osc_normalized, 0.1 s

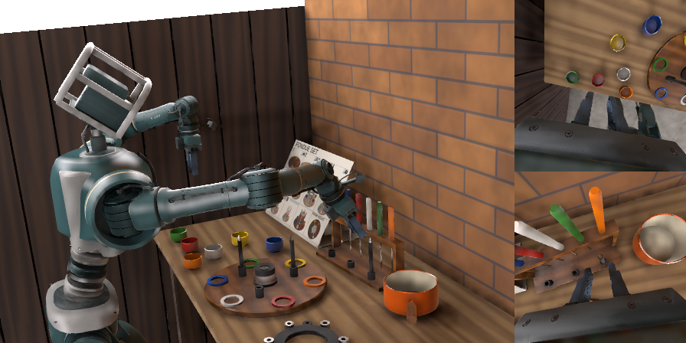R 666 -163 162, 50 -3 -87, -5 -100 1, 29. L 341 334 275, 0 0 -100, 0 -100 0, 26. Base. Camera -104 -1618 803, 31 91 -27, 94 -34 -8

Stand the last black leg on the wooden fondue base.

[0.014, -0.001, -0.019, 0.000, 0.000, 0.000, 0.47, 0.000, 0.000, 0.000, 0.000, 0.000, 0.000, 0.53, 0.000, 0.000, 0.000]
